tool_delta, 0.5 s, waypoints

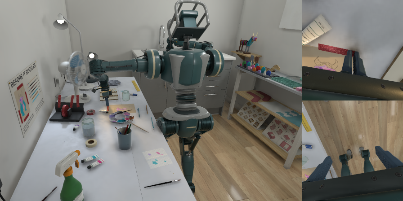R 169 420 1676, 0 100 0, 97 0 23, 110. L -317 669 1367, 9 100 1, -20 1 98, 6. Base. Camera 685, 1 42 91, 100 -3 0

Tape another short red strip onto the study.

R500500499 L528484392490508507533 B500500500
